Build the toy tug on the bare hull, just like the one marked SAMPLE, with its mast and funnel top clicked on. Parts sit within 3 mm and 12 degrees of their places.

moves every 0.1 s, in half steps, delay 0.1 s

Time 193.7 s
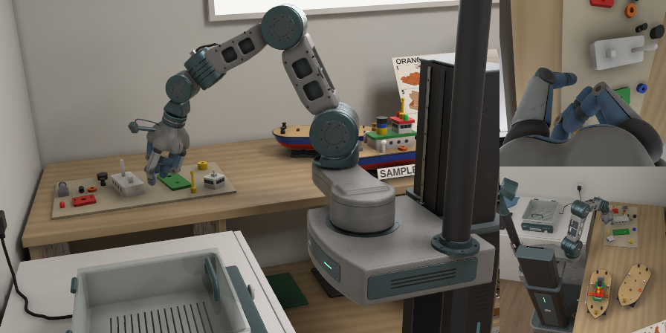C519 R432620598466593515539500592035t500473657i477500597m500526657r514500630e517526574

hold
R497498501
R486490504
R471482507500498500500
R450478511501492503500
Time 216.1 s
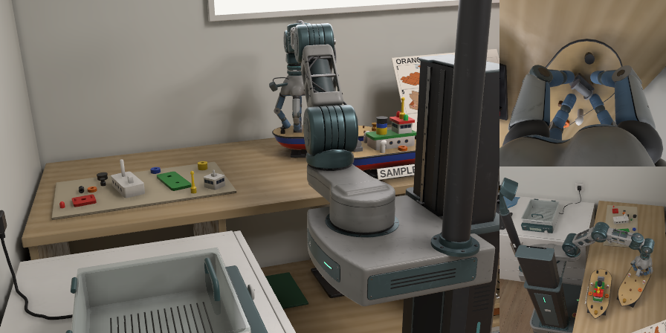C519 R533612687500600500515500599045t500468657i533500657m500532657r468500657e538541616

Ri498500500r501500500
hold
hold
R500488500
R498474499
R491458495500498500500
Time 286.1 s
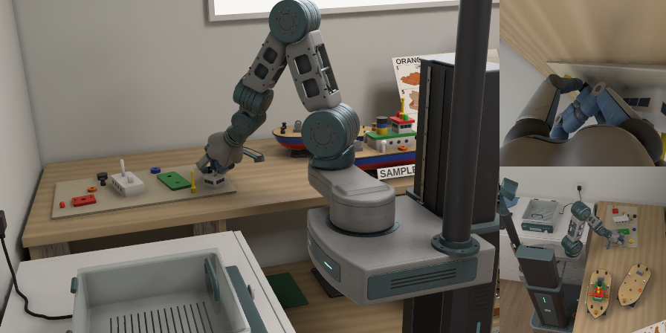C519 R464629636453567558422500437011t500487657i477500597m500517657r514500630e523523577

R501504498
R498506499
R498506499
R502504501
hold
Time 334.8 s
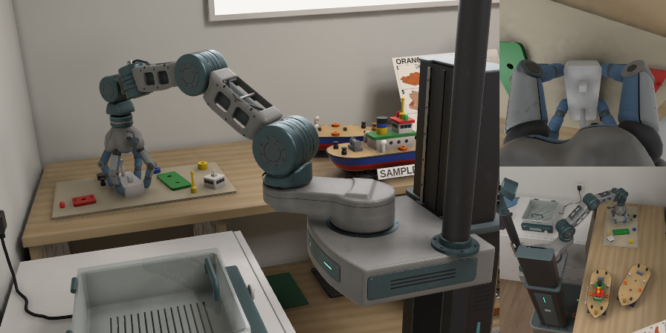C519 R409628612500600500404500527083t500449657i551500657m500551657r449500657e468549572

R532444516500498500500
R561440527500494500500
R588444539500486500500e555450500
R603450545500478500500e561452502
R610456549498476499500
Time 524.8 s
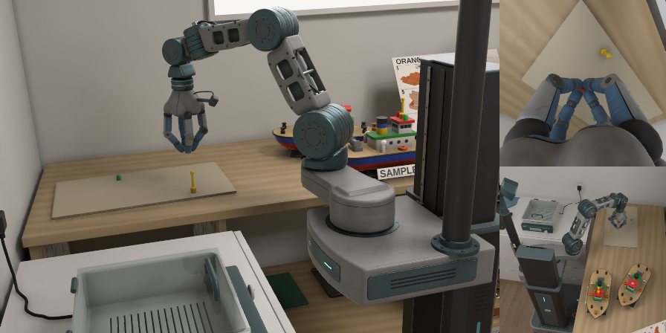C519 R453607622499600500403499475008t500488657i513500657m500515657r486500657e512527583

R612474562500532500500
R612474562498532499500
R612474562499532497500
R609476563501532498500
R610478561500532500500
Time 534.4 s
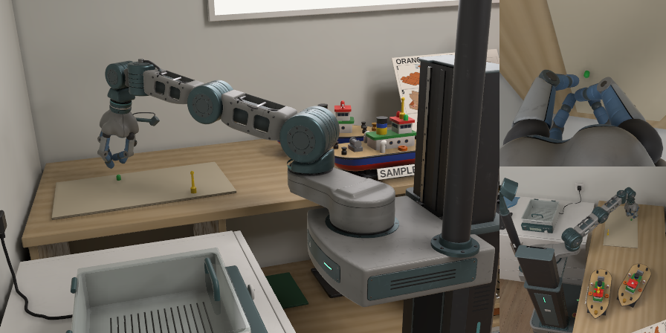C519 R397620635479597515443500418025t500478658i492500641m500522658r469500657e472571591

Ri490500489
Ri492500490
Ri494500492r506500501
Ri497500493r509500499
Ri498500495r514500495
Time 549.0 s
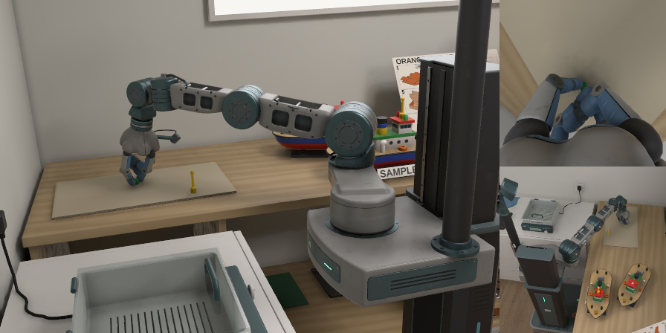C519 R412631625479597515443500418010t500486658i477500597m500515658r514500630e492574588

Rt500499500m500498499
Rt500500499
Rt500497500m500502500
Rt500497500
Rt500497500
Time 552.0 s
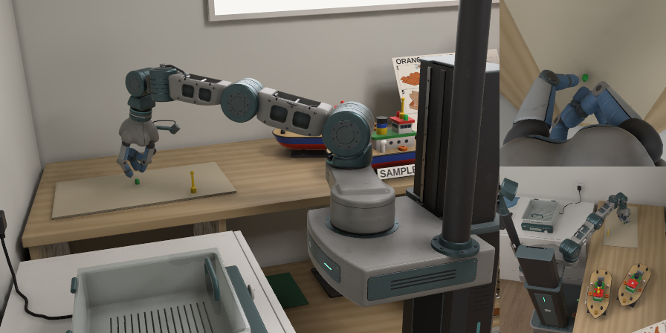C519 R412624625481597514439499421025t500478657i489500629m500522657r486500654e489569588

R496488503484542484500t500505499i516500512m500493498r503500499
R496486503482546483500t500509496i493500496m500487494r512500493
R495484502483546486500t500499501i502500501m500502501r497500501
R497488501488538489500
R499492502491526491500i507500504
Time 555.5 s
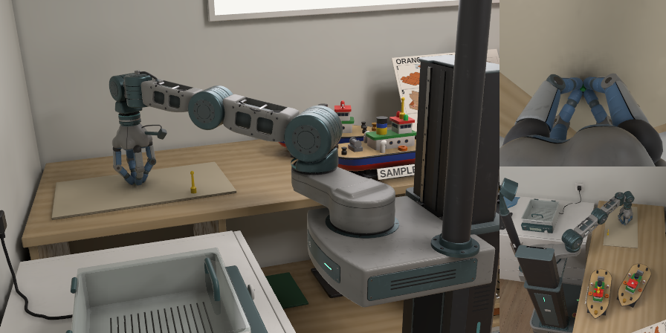C519 R412631625500600500410500457010t500486658i515500658m500515658r486500658e472574589

Rt500507496i489500494m500490494r510500494
Ri490500495
hold
Rr510500495
Ri490500495
hold
Rm500490495
Rt500507496i489500494r511500494
R500496500m500489495
R500492500
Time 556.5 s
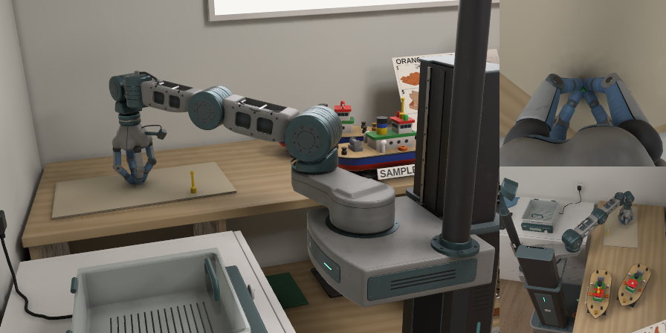C519 R412631625500600500410500457008t500487657i514500657m500514656r487500657e472574589

R500488500
R500486500
R500488500
R500490500
hold
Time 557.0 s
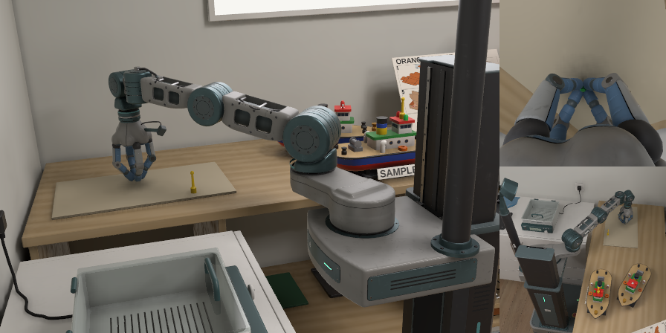C519 R412628625500600500410500457008t500487657i514500657m500514657r487500657e472571589

hold
hold
hold
Re493504496
Re489504491
R501496498e490502492
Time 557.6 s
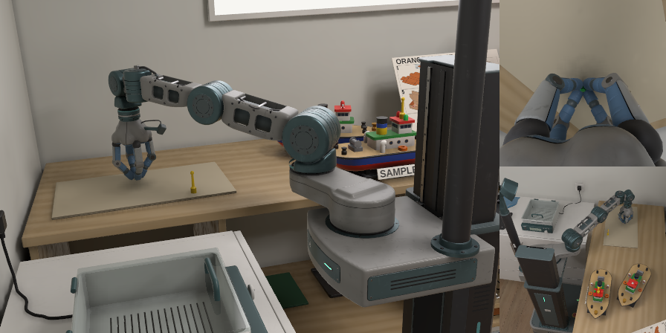C519 R412627625500600500410500457008t500487657i514500657m500514657r487500657e471571588

R508484502500502500500
R519472506
R546464516500506500500
R570460523500512500500
R593456531500518500500
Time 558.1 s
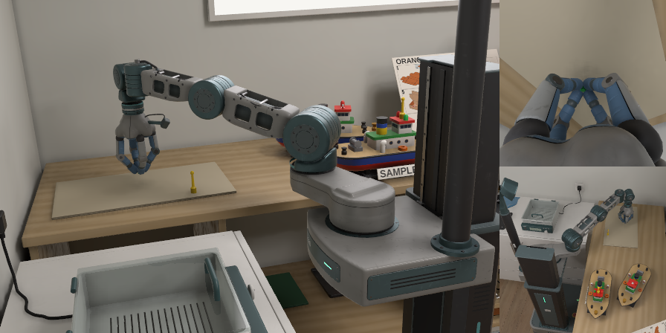C519 R418621628500600500408500460008t500487657i514500657m500514657r487500657e478564590

R605458533500522500500
R610460536499524497500
R612462537499524497500
R612466537498526499500
R615466536498528499500
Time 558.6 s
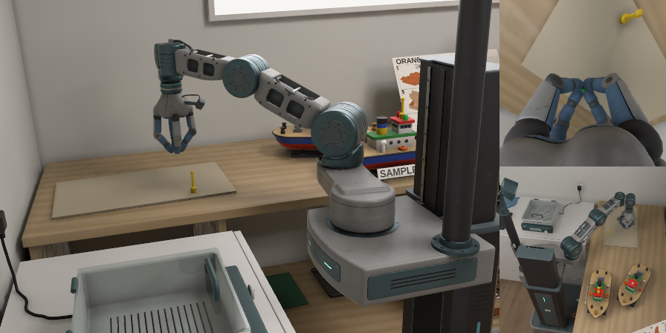C519 R446610637499600501402499480008t500487657i514500657m500514657r487500657e501554595

R615468536498528499500
R614470538499528497500
R616472539499530497500
R614472538498532499500
R614474538498532499500e564472513
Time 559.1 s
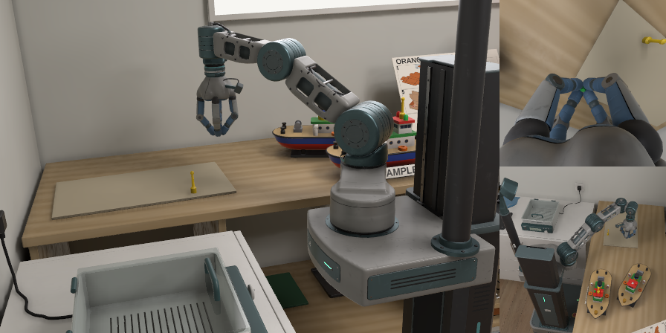C519 R474603646499600501400499504008t500487657i514500657m500514657r487500657e518547597

R616476539499532497500e560468511
R616476539499532497500e560472511
R617478537498532499500e557476513
R615478536498532499500
R614480538501532498500t500506497i489501495m500489494r511501494
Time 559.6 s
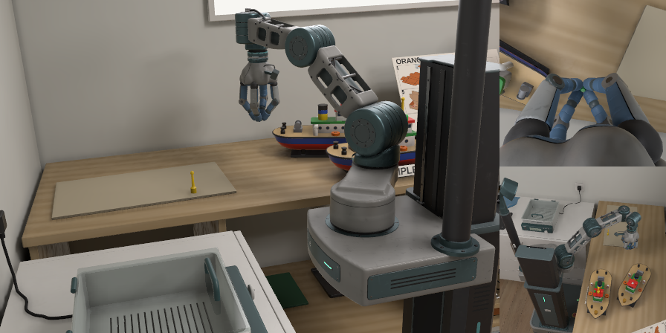C519 R508595657499600500407499536008t500487657i514500657m500514657r487500657e538539601

R614482538501532498500
R616484539499532497500
R616486539498534499500
R614486538500536500500
R617490537501538498500
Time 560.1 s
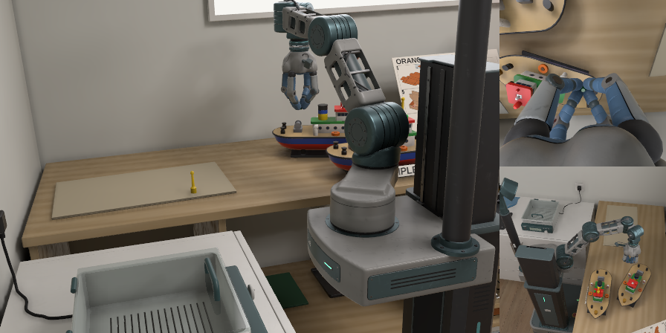C519 R536591667500600499420500560008t500487657i514500657m500514657r487500657e549535604

R610494536501538498500
R596502533501530498500
R581506527503520499500
R554512518503512499500
R533514511500506500500
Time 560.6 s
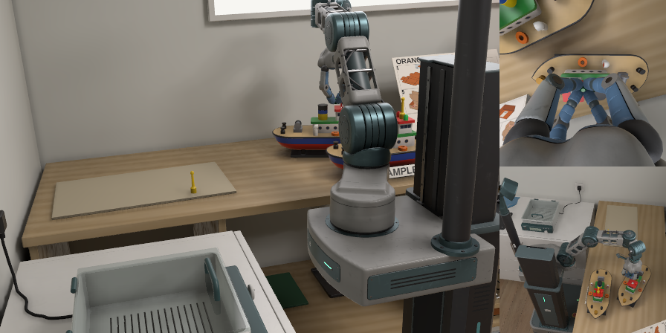C519 R563590676500600500441500581008t500487657i514500657m500514657r487500657e558534609

R513510505500502500500
hold
hold
hold
hold
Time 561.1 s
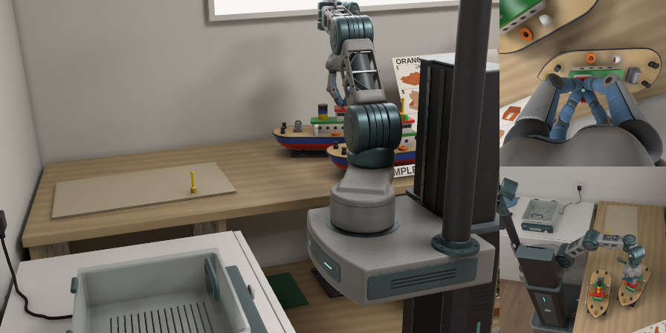C519 R567593677500600500443500582008t500487657i514500657m500514657r487500657e561537611

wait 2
R498502499
R498506499
R500508500
R500508500
R500508500
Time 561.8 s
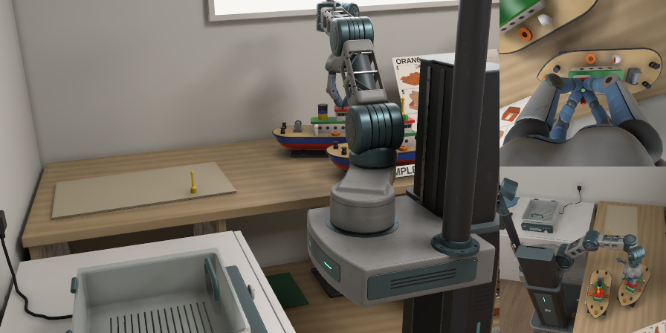C519 R567594677500600500443500582008t500487657i514500657m500514657r487500657e561538611

R500512500
R500514500
hold
R501512503
Rt500505498i489501494m501488494r510501495
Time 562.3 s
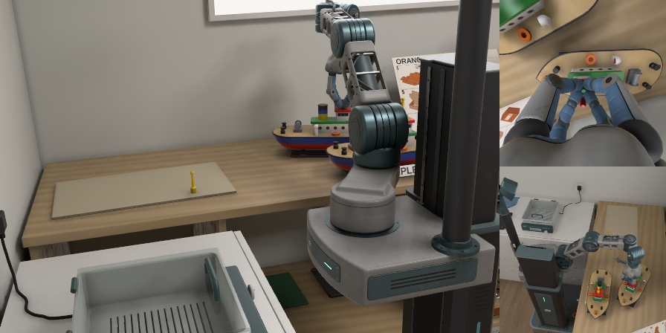C519 R567594676500600501443499582008t500488656i514500657m500514657r488500656e562539611

hold
hold
Ri489501494m501488494r511501494
hold
hold
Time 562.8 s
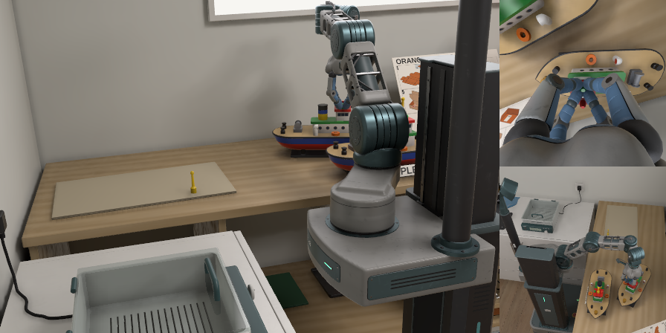C519 R567595677500600500443500582008t500487657i514500657m500514657r487500657e562539612

R500496500
R500492500
R500490500
R500492500
R500494500
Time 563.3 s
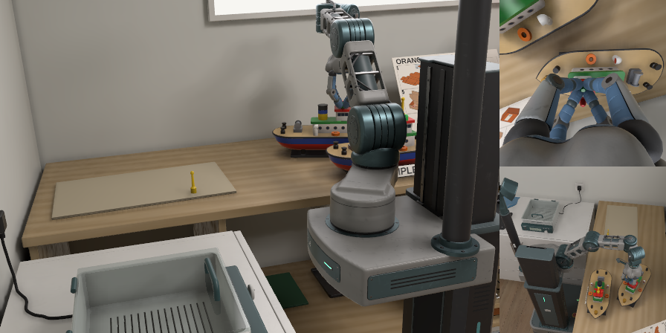C519 R567594677500600500443500582008t500487657i514500657m500514657r487500657e561538611

hold
hold
R500500500
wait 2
R500502500
hold
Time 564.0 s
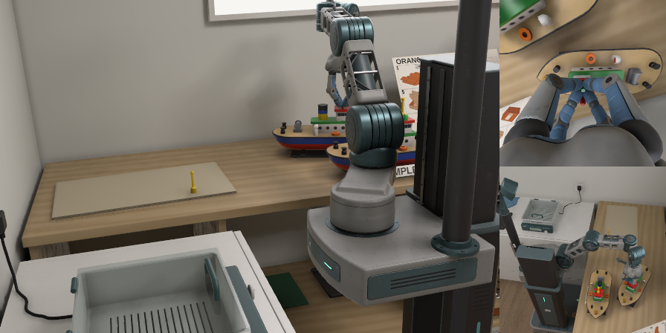C519 R567594677500600500443500582008t500487657i514500657m500514657r487500657e561537611

R500506500
R500508500
R500508500
R500508500
hold
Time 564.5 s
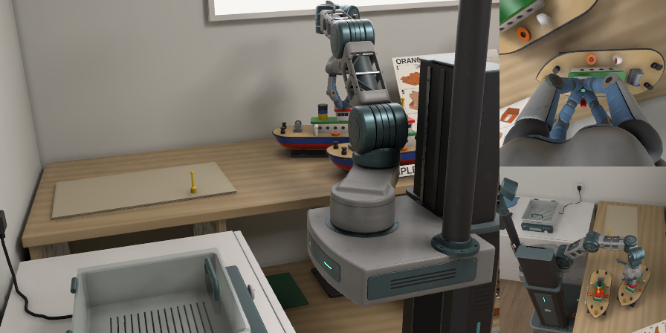C519 R567595677500600500443500582008t500487657i514500657m500514657r487500657e562539612

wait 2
Rt500503499i494500497m500494497r506500497
Rt500501500i501500500m500501500r499500500
Rt500498500i502500500m500502500r498500500
Rt500495500i504500500m500504500r496500500
Rt500495500i504500500m500504500r496500500
Rr496500500
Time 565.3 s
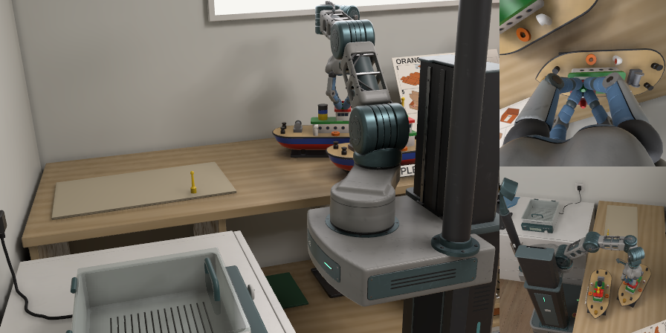C519 R567595677500600500443500582012t500485657i516500657m500516657r486500657e562539612

Rt500497500i503500500m500503500r496500500
Ri503500500
Rt500499500m500502500
Ri500500501r497500501
Ri499500500m500502501
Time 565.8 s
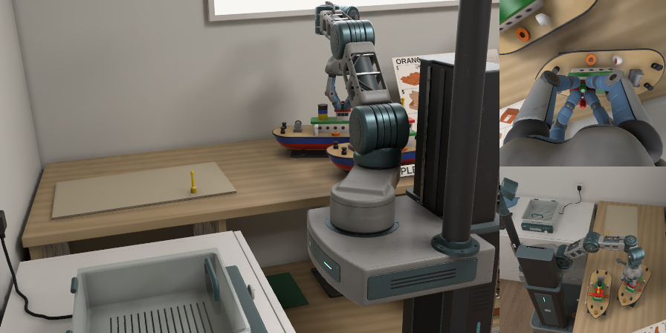C519 R567596677500600500443500582019t500481657i520500657m500519656r482500656e562539612

Rm500502501
hold
Rm500502501r498500502
R501502503e485502510
Re475502516
Re473502515
Re474502513
Rm500499500e473502512
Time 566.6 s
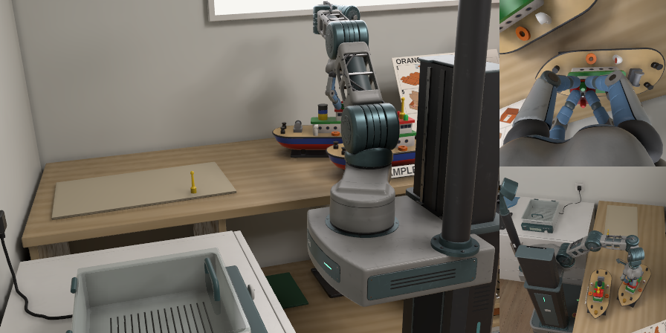C519 R567595677499600500443499582021t500481657i519500657m500520657r482500657e557540615

Re472500510
Re472500505
Re474502502
Re476502498
Re477502496
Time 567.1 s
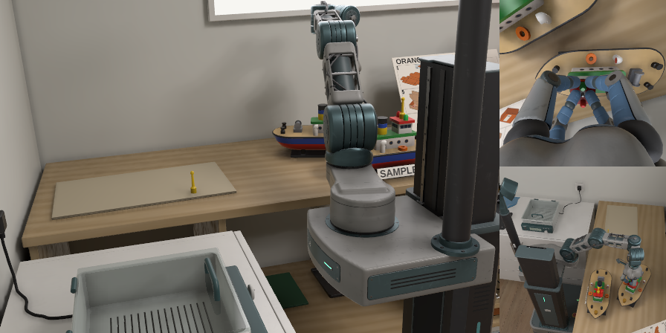C519 R567595677499600500443499582020t500481657i519500657m500520657r482500657e551540616

hold
Re481502494
Rm500499500
Rr497500501e483502489
hold
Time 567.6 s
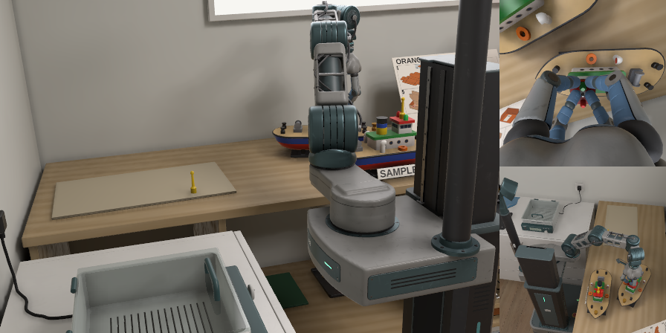C519 R567595677500600500443500582019t500481657i519500657m500519657r482500657e546539614

Re491504488
R500502500
hold
R502494501e503494490
R500482500
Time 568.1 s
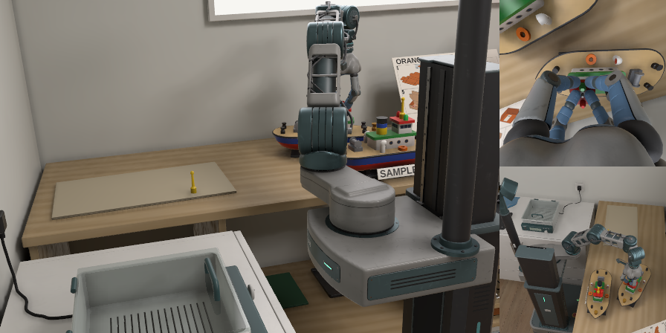C519 R567595677500600500443500582019t500481657i519500657m500518657r481500657e545539612

R487464491500498500500
R471454482502496501500t500499501i501500501m500501501r501500500
R445458463502490501500m500502501r501500500
R412468444500482500500r501500500
R394484435498480499500r499500500
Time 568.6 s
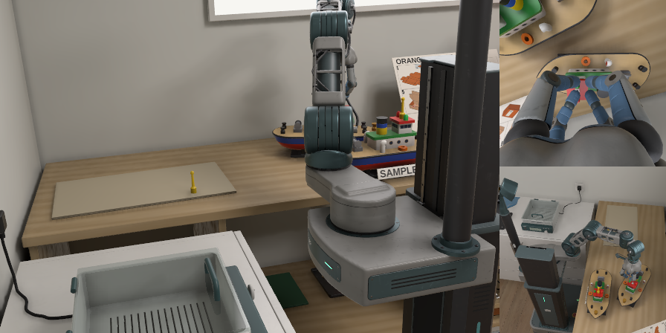C519 R562587673500600501440499580020t500480657i520500657m500519657r480500658e544532604

R395498430498478499500r499500500
R396508428500476500500
R393512429500476500500
R394518428498476499500
R397520429498474499500
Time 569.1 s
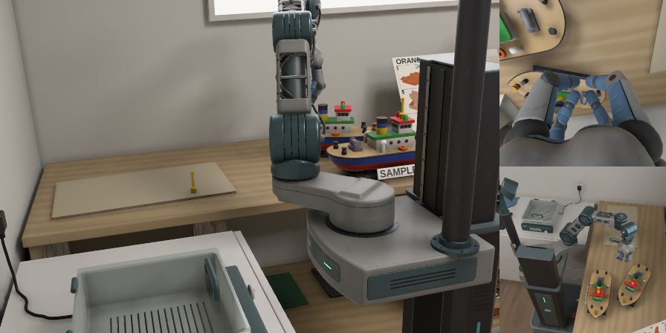C519 R533586655499600501425499566021t500480658i520500657m500520658r479500658e520531587

R396524431498472499500
R395524430498472499500
R398526432498472499500
R398528432498472499500
R398530432499470497500
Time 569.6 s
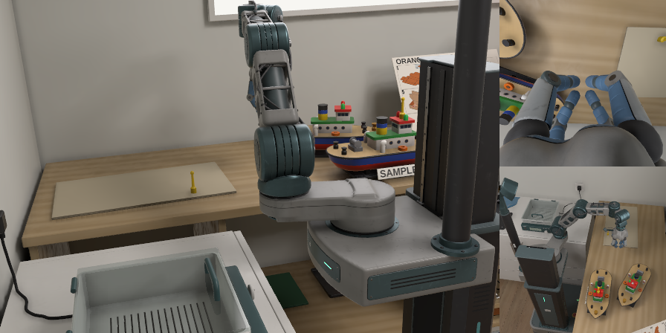C519 R506591637499600500411499545021t500480658i520500657m500520658r479500658e505536568

R399530435501470498500
R399532435500472500500
R400536433499472502500
R401540436498472499500
R402542437498472499500
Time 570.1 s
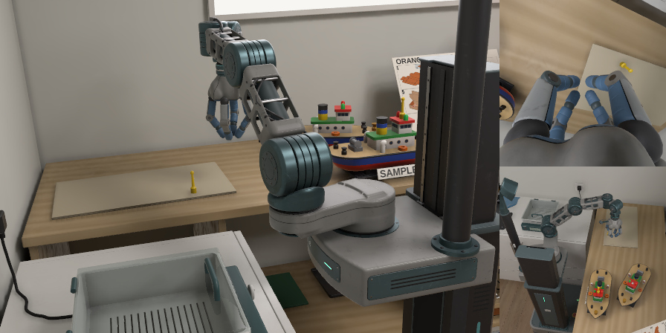C519 R478600619500600500402500519021t500480658i520500657m500520658r479500658e495544553

R412542444500474500500
R427540450500480500500
R445534463499486502500
R461528476499490502500
R480518487
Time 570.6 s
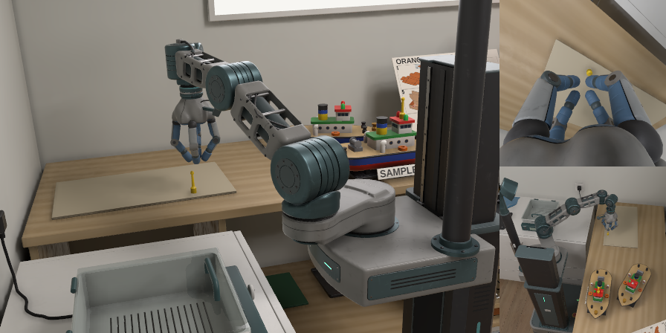C519 R457611605501600500400501499021t500480658i520500657m500520658r479500658e487554545

R493506496502498501500
hold
hold
hold
R500516500t500501500i499500500m500499500r501500500
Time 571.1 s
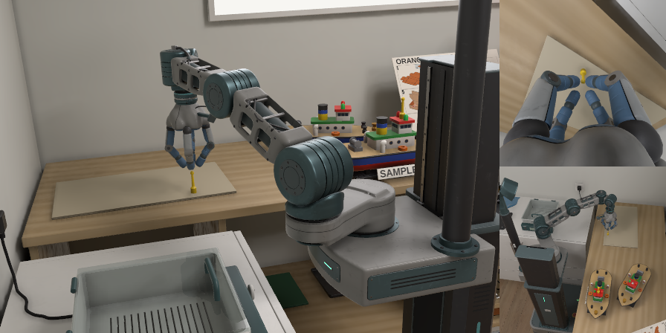C519 R454613604500600500400500496021t500480658i520500657m500520658r479500658e486557544

R501534503
R501552503
R500558500
R500552500
R500538500
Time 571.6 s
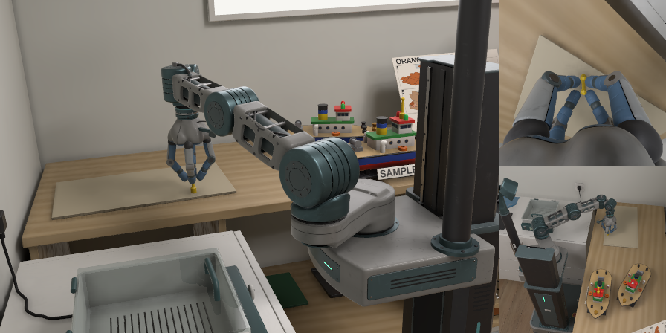C519 R454625604500600500400500496020t500481658i519500657m500519658r480500658e486569544

R500520500
hold
R500500500
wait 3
R501500498t500506500i495500500m500495500r505500500
R502500496
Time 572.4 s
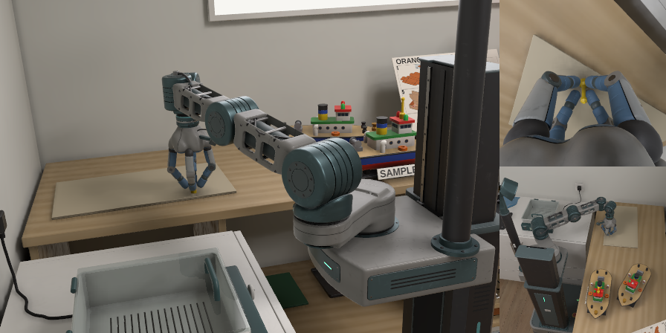C519 R454628604500600500400500496019t500481658i519500657m500519658r480500658e486572544

Rt500506500i495500500m500495500r505500500
Rt500506500i495500500m500495500r505500500
Rt500506500i495500500m500495500r505500500
Rt500506500i495500500m500495500r505500500
Rt500501499i499500499m500500499r506500499
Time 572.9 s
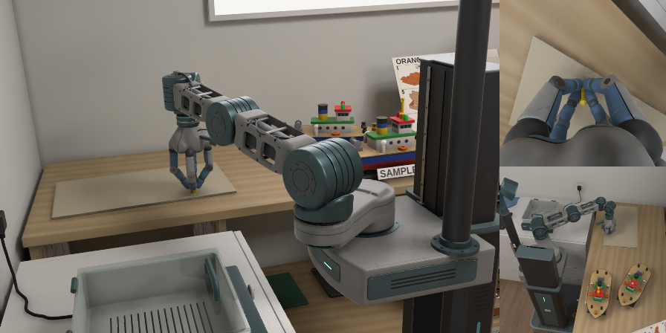C519 R454628603500600500400500496005t500489659i513500658m500513659r487500658e486572544

Ri500500499r507500499
Rt500508496i491500495m500491495r507500496
Rt500515493i480500490m500480490r516500490
Rt500518491i475500486m500475487r520500487
Rt500516491m500476486r520500487
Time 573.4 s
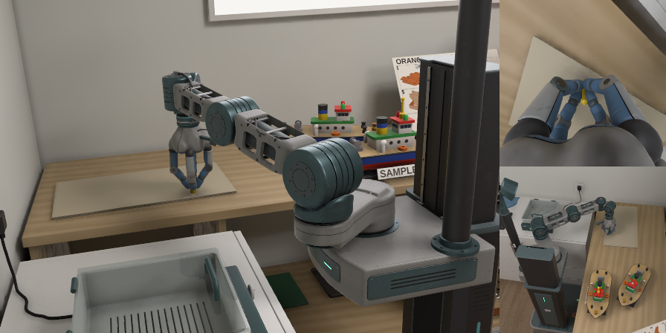C519 R454628603500600500400500496002t500491658i512500658m500512658r491500657e486572544

hold
Ri476500485m501476485
Rt500516491m501475485r520500487
hold
Rt500517490i474500484m501474484r521500486
Ri474500483m501473483r522500485e511500497
Rt500518489i473500482m501473482e516500495
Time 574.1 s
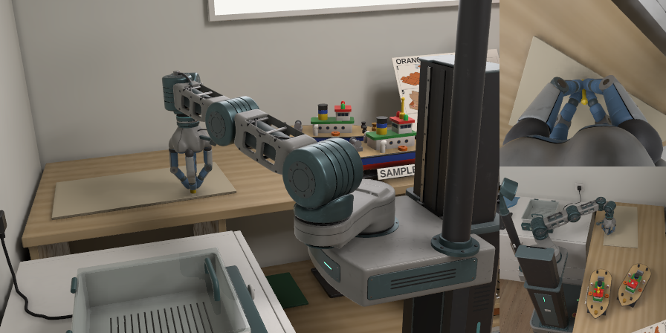C519 R454628603500600500400500496001t500492658i511500658m500512658r491500657e487572544

Rm501472482r523500484e521502495
Ri472500481m501472481e527504497
Rt500520488i471500480m501470480r525501483e528504499
Rt500521486i469501478m501468478r527501481e524506502
Rt501521487m501469479
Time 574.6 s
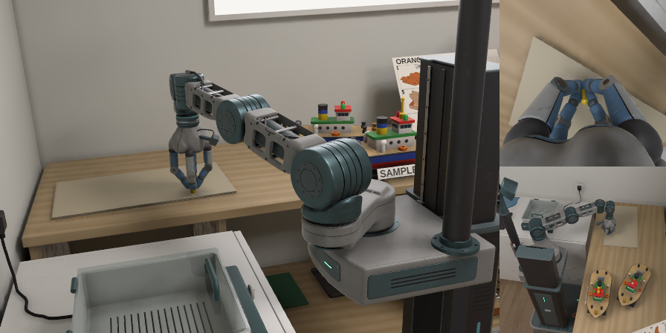C519 R454628603500600500400500496001t500492658i511500658m500512658r491500657e492571543

Rm501469479e516514509
Ri469501478m502469478r526501481
Rt501521487i469501478m502469478r526501481
Ri469501478m502469478r527501481
Rt501521487m502469479r526501482
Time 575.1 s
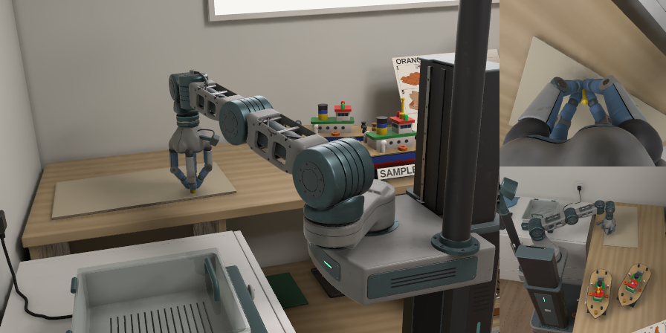C519 R454628603500600500400500496001t500492658i511500658m500512658r491500657e493572543

Rt501521487m502469479r526501482e519498511
Rt501521487i469501479m502469479r526501482e519498511
Rt501521487m502469479r526501482
Rt501521487i469501478m502469478r526501482
R502494501t501521487i469501478m502469478r526501482
R509480505500502500500t501521487i469501478m502469478r526501482
R522466514500506500500t501521487i469501478m502469478r526501482
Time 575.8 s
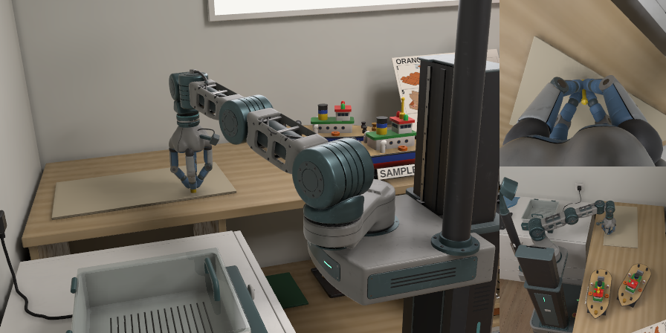C519 R455626604500600500400500497001t500492658i511500658m500512658r491500657e493570544

R543458530500512500500t501521487i469501479m502469479r526501482
R563454544498518499500t501521487i469501478m503469478r526501482
R581450556498522499500t501521487i469501478m503469478r526501482
R591450562500524500500t501520487i469501478m503469478r526501482
R595452564500528500500t501521487i469501478m503469478r526501482
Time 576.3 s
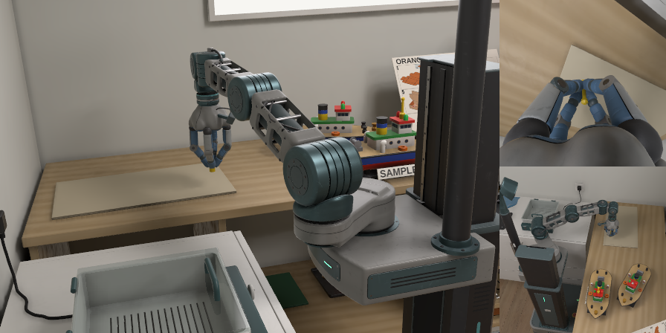C519 R470615614500600500401500511001t500492658i511500658m500512658r491500657e498560548

R596454567500528500500t501520487i469501478m503469478r526501482
R595458568500528500500t501520487i469501478m503469478r526501482
R597460568500528500500t501520487i469501478m503469478r526501482
R598460566500528500500t501520487i469501478m503469478r526501482
R599462569500528500500t501520487i469501478m503468478r526501482e525456557
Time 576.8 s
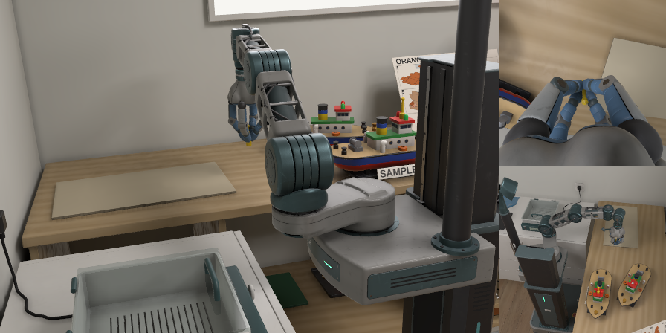C519 R496603632500600500407500536001t500492658i511500658m500512658r491500657e505549560

R599464569500528500500t501520487i469501478m503468478r526501482
R601466570500528500500t501520488i469501478m503468478r525501483
R601466570501528498500t501520488i469501478m503468478r525501483
R601468570501526498500t501520488i469501478m503468478r525502483
R603472571502524501500t501520488i469501478m503468478r525502483
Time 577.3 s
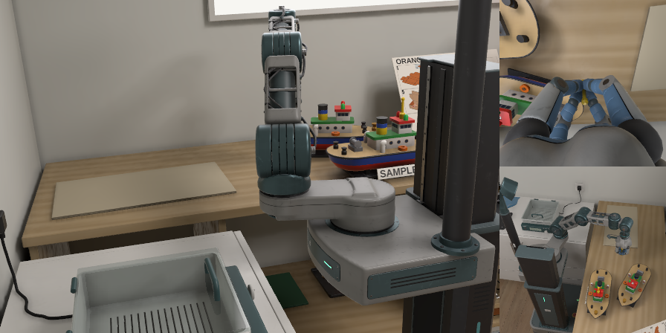C519 R522594650500600500419501559001t500492658i511500658m500512658r491500657e515541578

R601476570502524501500t501520488i469501478m503468478r525502483
R603476571502524501500t501520488i469502478m503468478r525502483
R605478570500524500500t501520488i469502478m503468478r525502483e590426561
R604484569500522500500t501520488i469502478m503468478r525502483
R610490565502522501500t501520488i469502478m503468478r525502483
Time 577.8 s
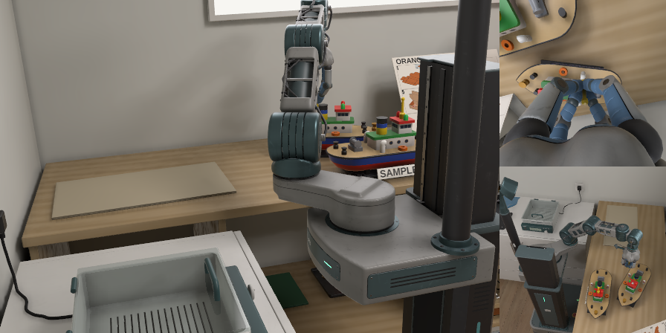C519 R548587669501600499433501574001t500492658i511500658m500512658r491500657e531539599

R597498560502518501500t501520487i469502477m504468477r525502483
R562504548502512501500t501520487i468502477m504468477r525502483
R542514532502508501500t501520488i468502478m504468478r525502484
R527516517t501520488i469502478m504468478r525502484
R508508507t501520488i469502478m504468478r525502484
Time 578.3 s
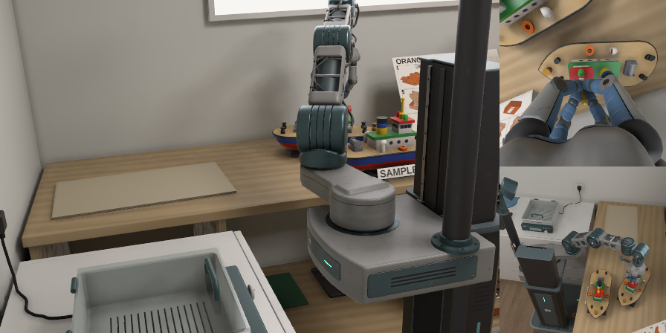C519 R568588682500600499443500582001t500492658i511500658m500512658r491500657e550542614

Rt501520487i468502477m504468477r525502483
R501500498t501520487i468502477m504468477r525502483
Rt501520487i468502477m504468477r524502483
Rt501520488i468502477m504468477r524502483
Rt501520487i468502477m504468477r525502483
Rt501520488i468502478m504468478r524502484
